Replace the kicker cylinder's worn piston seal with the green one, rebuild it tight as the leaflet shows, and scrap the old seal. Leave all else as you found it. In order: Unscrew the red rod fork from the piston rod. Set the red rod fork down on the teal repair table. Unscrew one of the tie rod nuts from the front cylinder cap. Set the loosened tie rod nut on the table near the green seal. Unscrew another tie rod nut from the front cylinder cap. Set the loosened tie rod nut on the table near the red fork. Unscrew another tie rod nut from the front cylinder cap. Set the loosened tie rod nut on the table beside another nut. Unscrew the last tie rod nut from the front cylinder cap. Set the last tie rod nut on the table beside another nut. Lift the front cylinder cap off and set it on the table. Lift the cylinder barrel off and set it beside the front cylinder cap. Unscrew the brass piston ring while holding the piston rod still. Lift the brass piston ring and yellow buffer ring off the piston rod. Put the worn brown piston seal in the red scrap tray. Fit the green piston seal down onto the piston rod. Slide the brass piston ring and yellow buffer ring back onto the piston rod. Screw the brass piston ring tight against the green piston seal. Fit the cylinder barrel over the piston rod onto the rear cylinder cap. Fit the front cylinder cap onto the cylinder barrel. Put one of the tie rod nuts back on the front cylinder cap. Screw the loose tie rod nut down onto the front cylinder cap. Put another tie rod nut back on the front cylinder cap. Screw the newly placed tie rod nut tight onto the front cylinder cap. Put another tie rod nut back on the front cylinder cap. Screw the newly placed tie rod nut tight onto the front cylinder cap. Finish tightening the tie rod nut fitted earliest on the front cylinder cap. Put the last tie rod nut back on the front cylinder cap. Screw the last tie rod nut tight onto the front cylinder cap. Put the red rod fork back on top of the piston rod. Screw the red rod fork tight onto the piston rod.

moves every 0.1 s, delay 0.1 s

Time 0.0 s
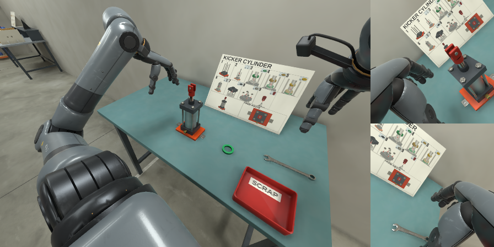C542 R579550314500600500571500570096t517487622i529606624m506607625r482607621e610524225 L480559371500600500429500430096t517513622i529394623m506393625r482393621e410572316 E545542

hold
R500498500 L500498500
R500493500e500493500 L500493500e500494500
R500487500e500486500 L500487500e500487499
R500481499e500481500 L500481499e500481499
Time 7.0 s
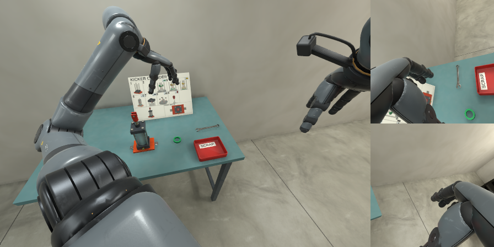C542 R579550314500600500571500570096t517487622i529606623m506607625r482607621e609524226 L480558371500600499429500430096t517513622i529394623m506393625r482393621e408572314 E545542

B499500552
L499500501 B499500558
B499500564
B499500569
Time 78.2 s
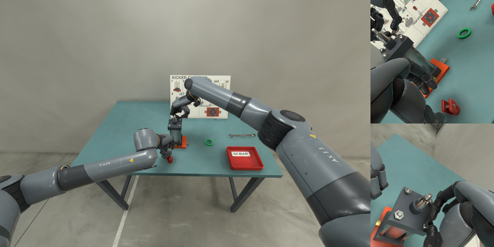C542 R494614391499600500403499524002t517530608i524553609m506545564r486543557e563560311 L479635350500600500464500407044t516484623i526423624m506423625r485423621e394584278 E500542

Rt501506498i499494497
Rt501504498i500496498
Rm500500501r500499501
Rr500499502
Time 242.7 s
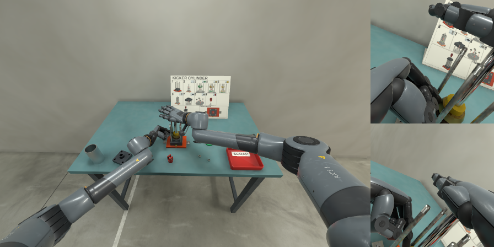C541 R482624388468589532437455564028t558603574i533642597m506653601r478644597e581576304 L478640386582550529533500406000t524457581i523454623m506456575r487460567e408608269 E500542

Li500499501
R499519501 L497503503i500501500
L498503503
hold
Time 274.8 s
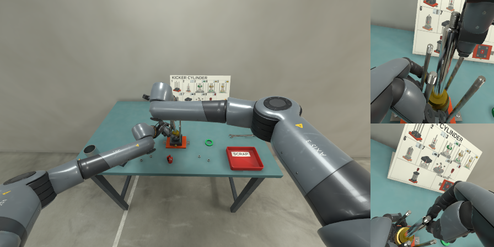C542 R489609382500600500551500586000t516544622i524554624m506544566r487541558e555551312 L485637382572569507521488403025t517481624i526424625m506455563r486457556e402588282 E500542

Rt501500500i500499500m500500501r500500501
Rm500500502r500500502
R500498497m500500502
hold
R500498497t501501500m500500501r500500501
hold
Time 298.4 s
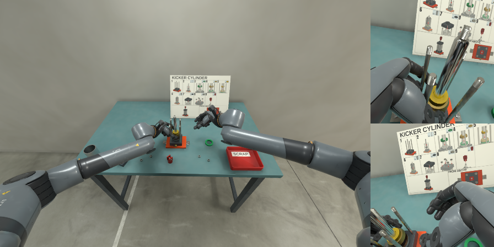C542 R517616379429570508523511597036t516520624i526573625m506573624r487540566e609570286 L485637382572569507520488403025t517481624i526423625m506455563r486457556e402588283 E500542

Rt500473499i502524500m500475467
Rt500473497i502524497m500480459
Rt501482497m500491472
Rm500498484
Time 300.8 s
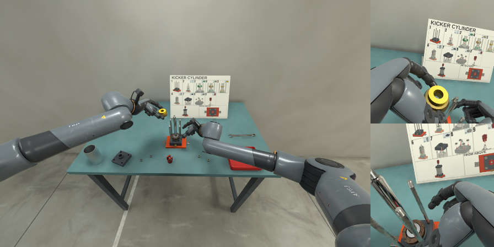C542 R500634381429569509523512597043t517506624i527586625m506544575r487540567e594585292 L465597376572569507521489403025t517481624i526424625m506455563r486457556e382561271 E500542

L456498486
L468498490e490477480
L478499494
L488499497
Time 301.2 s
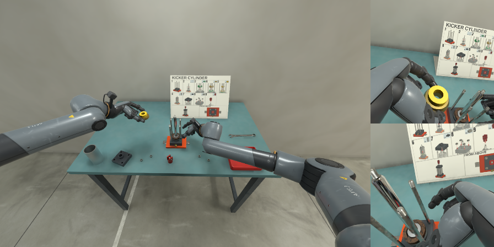C542 R500634381429569509523512597044t517505624i527587625m506544575r487540567e594585292 L448596371572569507520489403025t517481624i526424625m506455563r486457556e378552262 E500542

hold
hold
hold
hold
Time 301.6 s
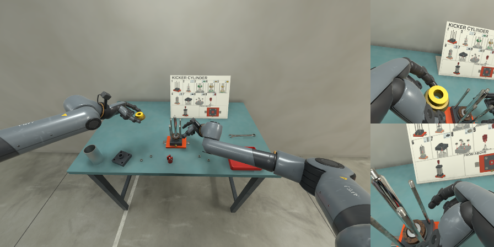C542 R500634381429570509523512597044t517505624i527587625m506544575r487540567e594585291 L447596370572569507520489403025t517481624i526424625m506455563r486457556e377551261 E500542

hold
L500498498
hold
L501498498
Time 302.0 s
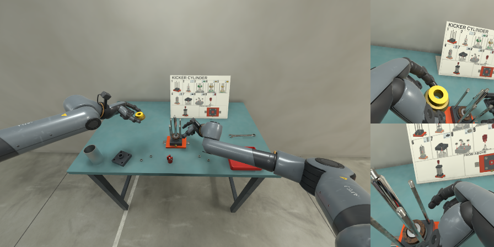C542 R500634381429570509523512597044t517505624i527587625m506544575r487540567e594585291 L447596370572569507520489403025t517481624i526424625m506455563r486457556e377551261 E500542

hold
hold
hold
R494506500t500499500
R488512501500500501500t500505500i500494500m500500499r500500499
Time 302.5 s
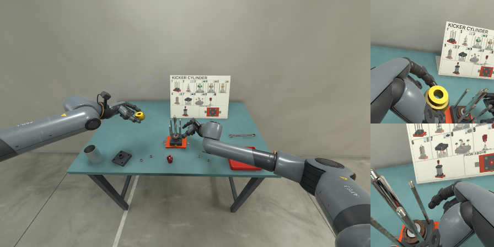C542 R500634381429570509523511597044t517505624i527587625m506544575r487540567e593586292 L447596370572569507520489403025t517481624i526424625m506455563r486457556e377551261 E500542

R483517501t500501500i500499500m500501500r500500501
R482518502t500506500i500494500m500500499r500500499
R483515501t500499500i500502500m500500501r500500501
R488510501i500502500
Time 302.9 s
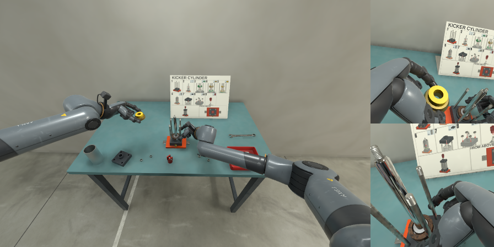C542 R492641382428569509523512597039t517508624i527583625m506544574r487540566e585592292 L447596370572569507520489403025t517481624i526424625m506455563r486457556e377551260 E500542

R495505500
hold
hold
R500500500
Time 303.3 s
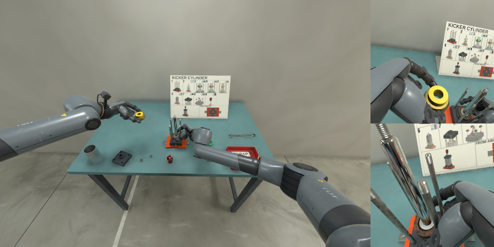C542 R490643382428569509523512597042t517507624i527586625m506544575r487540567e584593292 L447596370572569507520489403025t517481624i526424625m506455563r486457556e377551261 E500542

Rt500501500i500498500
Rt500503500i500496500
hold
Ri500496500
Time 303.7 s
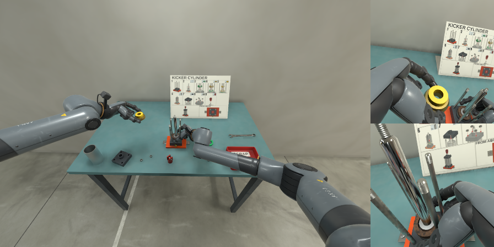C542 R490643382428569509523512597038t517509624i527583625m506544575r487540567e584593292 L447596370572569507520489403025t517481624i526424625m506455563r486457556e377551261 E500542

Rt500502500i500495500
L500500500500499500500
Rt500502500i500495500
Rt500503500i500495500
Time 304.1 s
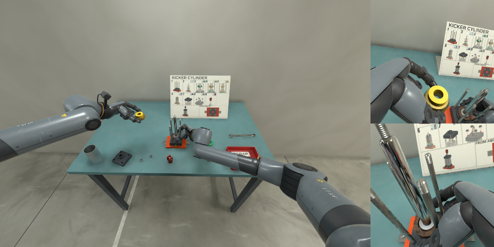C542 R490643382428569509523512597034t517510624i526578625m506544575r487540567e584593292 L447596370572569508521489403025t517481624i526424625m506455563r486457556e377551261 E500542

Ri500499500
Rt500503500
Rt500504500
Rt500504500
Rt500505500 Lt504488498i499514497
Rt500502499i500496499r500500499
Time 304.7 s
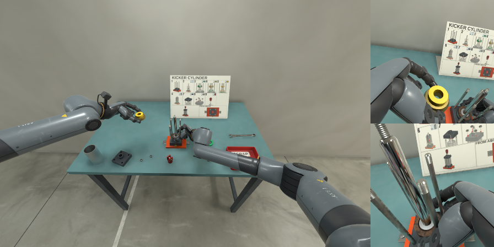C542 R490643382428569509523512597029t517515624i526578625m506544575r487540567e584593292 L447596370572569508521489403025t517481624i526424625m506455563r486457556e377551261 E500542

Rt500505499i499491499m500500498r500500498
Rt500509499i499487498m500500497r500500497
Rt501511499i499488498r500500497 L500499499
Rt501513499i499488498m500500497r500500497
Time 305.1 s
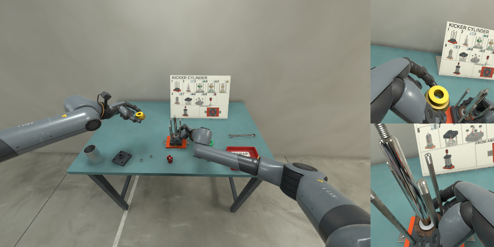C542 R490643382428569509523512597027t516516624i526575625m506544573r487540564e584593292 L447596370572569508521489403025t518482624i526425625m506455563r486457556e377551260 E500542

Ri499488498m500500497r500500497 Lt501487498i499513498
Rm500500497r500500497
Rm500500497r500500497
hold
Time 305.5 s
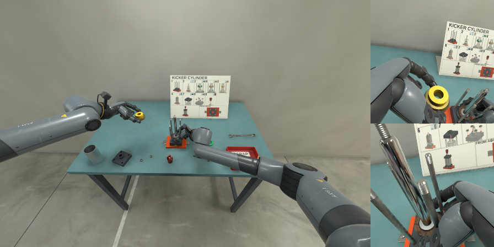C542 R490643382428569509523512597027t516516624i526575625m506544569r487540561e584593292 L447596369572569508521489403025t517481624i526424625m506455563r486457556e377551260 E500542

R500497499m500500497r500501497
R500495499
R501494500t502511498m500500497r500501498
R501493500
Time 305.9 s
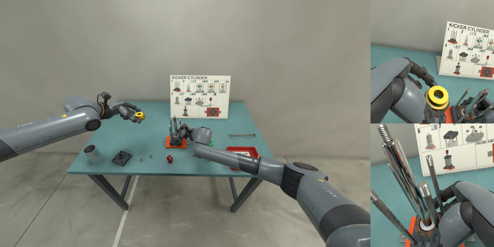C542 R490642382428569509523512597027t516517624i526576625m506544566r487541558e584592292 L447596369572569508521489403025t517481624i526424625m506455563r486457556e377551260 E500542

R500493499m500501498r500501499
R501493499
hold
hold
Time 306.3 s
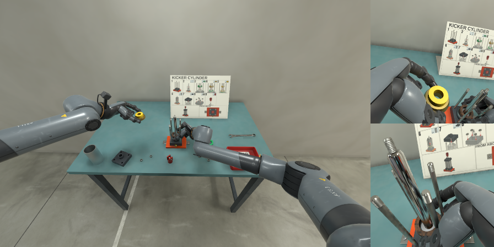C542 R490640382428569509523512597027t516517623i526576625m506545564r487542557e585591293 L447596369572569508521489403025t517481624i526424625m506455563r486457556e377551260 E500542

hold
R500490499e504492503
R500479499
R501468499
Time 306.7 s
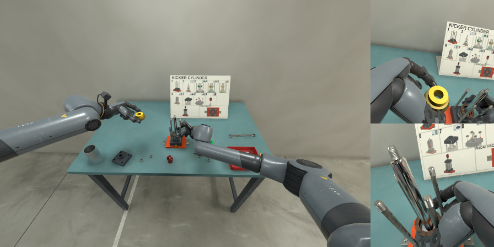C542 R490636382428569509523512597027t516517623i526576625m506545564r487542557e586589294 L447596369572569508521489403025t517481624i526424625m506455563r486457556e377551260 E500542

R501461499
R500456499
R500454499e509475508
R500453499e509473508
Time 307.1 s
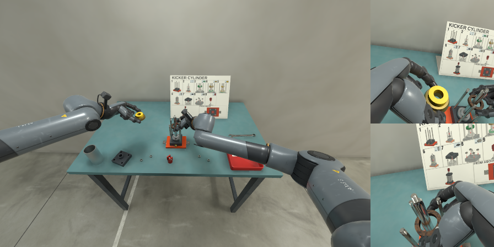C542 R490618382428569509523512597027t516517623i526576625m506545564r487542557e590580297 L447596369572569508521489403025t517481624i526424625m506455563r486457556e377551260 E500542

R502454498500500499500e508475506
R510460496500502498500t503511499m500500499r500501499e511478502
R521469493499505496500e517480496
R537489487498509495500e524489487
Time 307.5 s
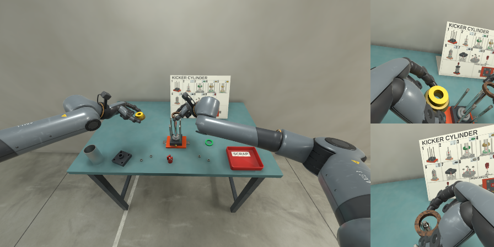C542 R495601380430571511527511596028t517516623i526575625m506545563r486543556e595570298 L447596369572569508521489403025t517481624i526424625m506455563r486457556e377551260 E500542

R550505482498510494500e532494477
R557518480498510494500e534498471
R557523480498509494500e534495468
R556526481498508495500
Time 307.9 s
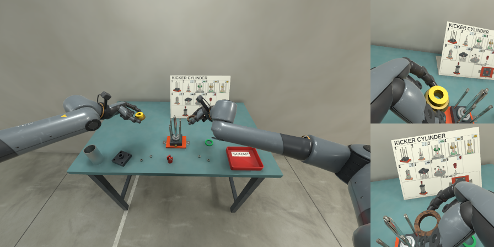C542 R518607373439577519542511590028t517516624i526575625m506545563r486543556e609568286 L447596370572569508521489403025t517481624i526424625m506455563r486457556e377551261 E500542

R555527481499507495500
R555528481499507496500
R554528481499507496500e523489465
R554528481499507496500
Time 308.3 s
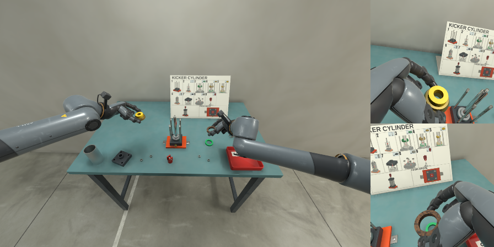C542 R542618365446581525552509585028t517516624i526575625m506545563r486543556e621565271 L447596370572569508521489403025t517481624i526424625m506455563r486457556e377551260 E500542

R554528481498507496500
R553527482498506496500
R552527483499506496500
R547524484499506496500
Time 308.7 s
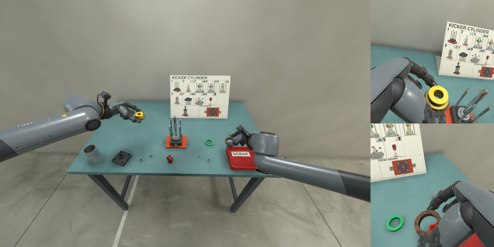C542 R565630357454584528561507579028t517516624i526575625m506545563r486543556e627560257 L447596370572569508521489403025t517481624i526424625m506455563r486457556e377551260 E500542

R539520486499505497500
R528514490499504498500
R519510493
R510505497500501499500e501495497
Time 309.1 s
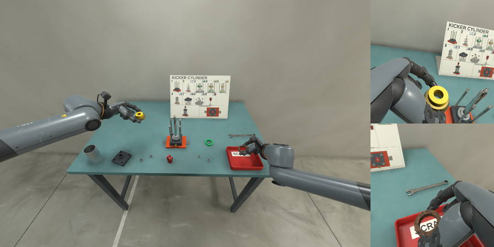C542 R578637353458586529565506576028t517516624i526575625m506545563r486543556e628558251 L447596370572569508521489403025t517481624i526424625m506455563r486457556e377551260 E500542

hold
hold
hold
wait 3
R500501500
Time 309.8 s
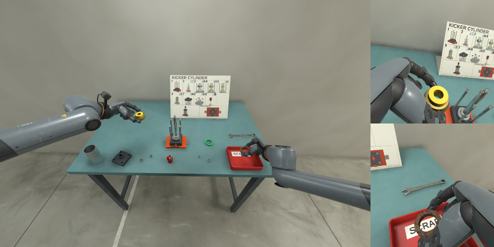C542 R579637352459586529566506575028t517516624i526575625m506545563r486543556e628557252 L447596370572569508521489403025t517481624i526424625m506455563r486457556e377551260 E500542

hold
R500500500
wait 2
R501507500
R502516499
